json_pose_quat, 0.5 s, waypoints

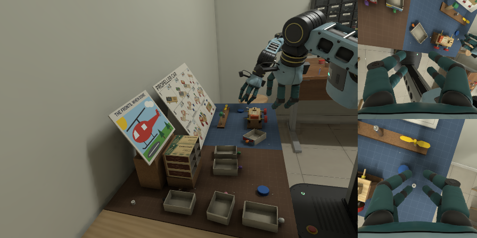R 462 -107 53, 45 14 -88, 30 -95 1, 20, tips 19 -18 131, 19 18 131, -19 19 132, -19 -18 131. L 342 282 201, 16 -37 -91, 24 -88 40, 42, tips 19 28 131, 19 -29 131, -19 -29 131, -19 29 131. Base. Camera 405 947 450, 35 -84 -41, -94 -32 -14
{"right": {"position": [0.462, -0.107, 0.053], "rotation": [0.034, -0.959, -0.150, -0.238], "gripper": 0.020, "thumb": [0.019, -0.018, 0.131], "index": [0.019, 0.018, 0.131], "middle": [-0.019, 0.019, 0.132], "ring": [-0.019, -0.018, 0.131]}, "left": {"position": [0.342, 0.282, 0.201], "rotation": [0.201, 0.969, 0.133, 0.057], "gripper": 0.042, "thumb": [0.019, 0.028, 0.131], "index": [0.019, -0.029, 0.131], "middle": [-0.019, -0.029, 0.131], "ring": [-0.019, 0.029, 0.131]}, "base": [0.000, 0.000, 0.000]}

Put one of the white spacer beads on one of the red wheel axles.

{"right": {"position": [0.457, -0.107, 0.068], "rotation": [0.199, -0.776, -0.526, -0.285], "middle": [-0.019, 0.019, 0.131]}, "left": {"position": [0.342, 0.281, 0.201], "ring": [-0.019, 0.030, 0.131]}}
